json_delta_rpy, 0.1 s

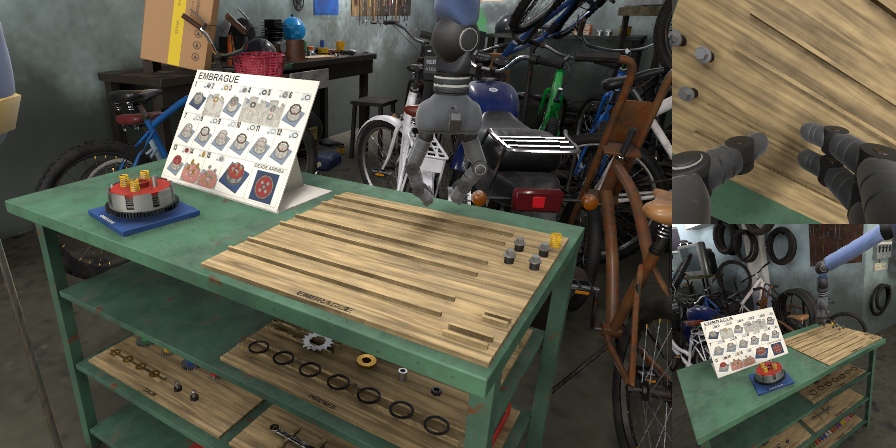R 759 -466 101, 0 1 -100, -13 99 1, 30, tips 0 -27 176, 15 26 179, -15 25 178. Base. Camera -171 -511 403, 90 24 -37, 25 -97 0

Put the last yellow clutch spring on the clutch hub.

{"arm": {"position": {"x": 2.0, "y": -27.9, "z": -2.6}, "rotation": {"roll": 0.0, "pitch": 0.1, "yaw": -1.5}}}
